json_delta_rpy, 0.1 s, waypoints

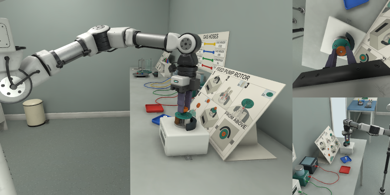R 579 -452 153, 0 0 -100, 94 -34 0, 28. Camera 4 -609 382, 83 46 -31, 48 -88 1

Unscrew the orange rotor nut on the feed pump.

{"arm": {"position": {"x": 0.2, "y": 0.6, "z": 1.6}, "rotation": {"roll": 0.4, "pitch": -0.1, "yaw": -0.7}, "grip": 0.35}}
